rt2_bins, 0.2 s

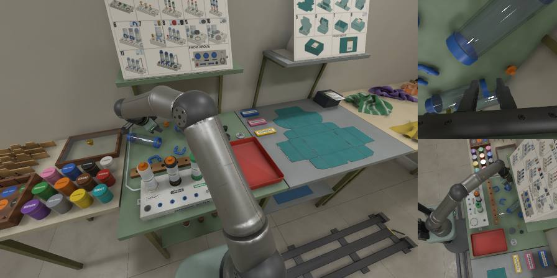R 675 202 96, 43 -36 -83, 85 47 24, 30. Base. Camera 12 127 604, 70 -20 -69, -28 -96 0

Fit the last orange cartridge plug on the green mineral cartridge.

0 168 131 121 89 135 145 186 128 128 128
